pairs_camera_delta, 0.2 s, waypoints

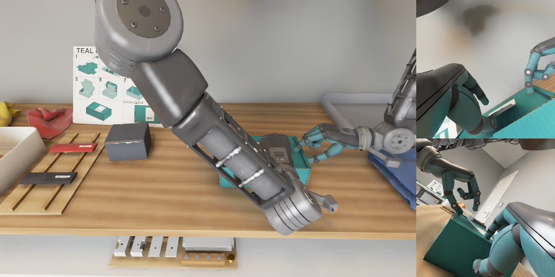R 270 44 665, -70 54 47, -70 -64 -31, 23, tips 15 21 124, 16 73 125, 6 44 74, -10 40 66. L 162 39 602, 4 14 99, -2 99 -14, 13, tips 15 -27 125, 15 -67 126, 6 -43 74, -10 -40 66. Base. Camera 471, -1 -83 -55

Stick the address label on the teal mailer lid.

R: position x=+2 y=+6 z=+4 rotation rx=-0.1 ry=+0.8 rz=-1.4 grip=-15 thumb thumb_x=+0 thumb_y=+0 thumb_z=+0 index index_x=+2 index_y=-24 index_z=-6 middle middle_x=+0 middle_y=+0 middle_z=+0 ring ring_x=+0 ring_y=+0 ring_z=+0 | L: position x=+0 y=+0 z=-2 rotation rx=+0.4 ry=-0.2 rz=+0.2 grip=-3 thumb thumb_x=+0 thumb_y=-2 thumb_z=+0 index index_x=+0 index_y=+2 index_z=+0 middle middle_x=+0 middle_y=+0 middle_z=+0 ring ring_x=+0 ring_y=+0 ring_z=+0 | base forward=+0 left=+0 turn_left=+0.0
